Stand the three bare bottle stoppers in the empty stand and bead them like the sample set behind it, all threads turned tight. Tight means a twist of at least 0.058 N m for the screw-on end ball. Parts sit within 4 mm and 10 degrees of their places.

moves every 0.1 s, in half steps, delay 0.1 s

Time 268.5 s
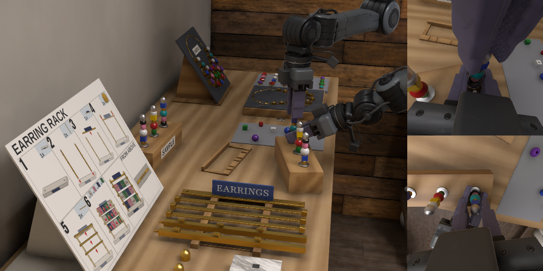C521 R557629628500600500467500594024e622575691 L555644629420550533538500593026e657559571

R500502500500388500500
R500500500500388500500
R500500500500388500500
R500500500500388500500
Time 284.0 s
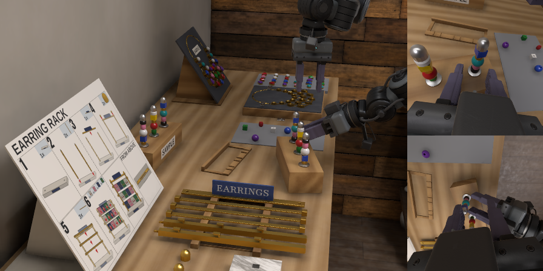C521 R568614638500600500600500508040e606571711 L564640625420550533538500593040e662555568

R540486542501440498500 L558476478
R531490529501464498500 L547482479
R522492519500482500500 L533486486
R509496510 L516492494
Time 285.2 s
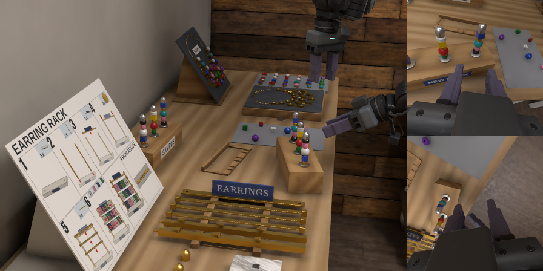C521 R577611647500600500588500547040e615566724 L577635620420550533538500593040e672545561

hold
hold
hold
hold
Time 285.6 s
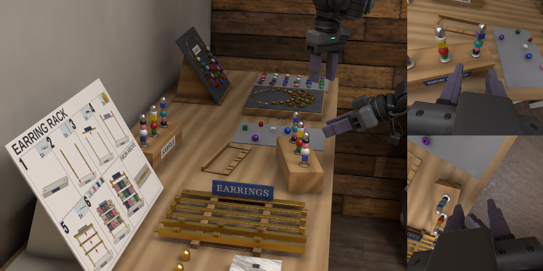C521 R577611647500600500588500547040e615566724 L577635620420550533538500593040e672545561

done
